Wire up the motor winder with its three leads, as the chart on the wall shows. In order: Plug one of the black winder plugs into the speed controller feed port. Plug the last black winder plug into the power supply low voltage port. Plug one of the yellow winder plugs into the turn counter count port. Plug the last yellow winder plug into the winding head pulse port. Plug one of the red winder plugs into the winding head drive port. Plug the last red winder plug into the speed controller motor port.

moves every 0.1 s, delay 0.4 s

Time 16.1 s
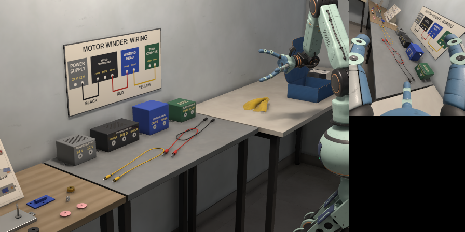C517 R606625838410507457457502590142t500418647i571541647m429541647e660550814

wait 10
B501501499
B502504498
B504508495
B507513493
B510517490
B512520488
B513524486
B515527485
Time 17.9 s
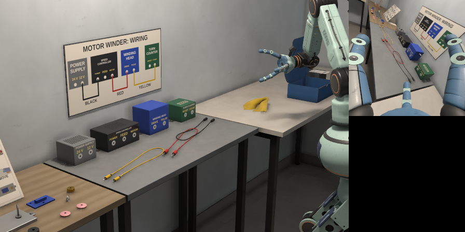C517 R605625838409507458458502591142t500418647i571541647m429541647e658550812

B517529483
B518531482
B519533481
B520535480
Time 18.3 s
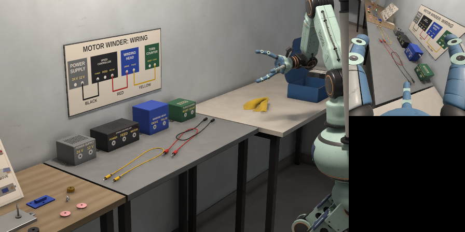C517 R600625833408507462462502592142t500418647i571541647m429541647e651550805

B521536478
B522537477
B521536479
B521536479
